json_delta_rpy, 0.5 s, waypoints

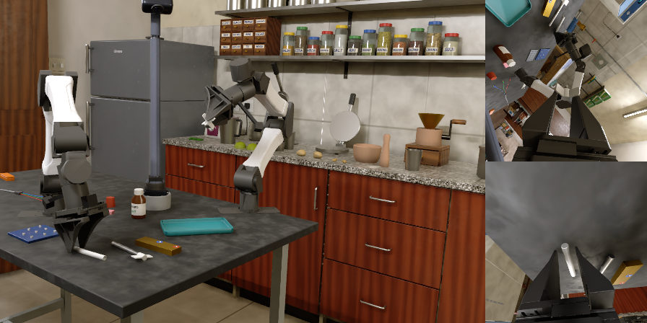R 400 -201 14, 19 22 -96, -74 68 1, 33. L 207 138 300, 39 -83 -39, 63 -7 78, 26. Camera 1540 -62 412, -96 22 -16, 21 98 4

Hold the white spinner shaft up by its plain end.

{"right": {"position": {"x": 0.2, "y": -0.1, "z": 2.3}, "rotation": {"roll": -0.1, "pitch": 0.2, "yaw": 0.1}, "grip": 0.08}, "left": {"position": {"x": 0.0, "y": -0.1, "z": -0.1}, "grip": 0.28}}
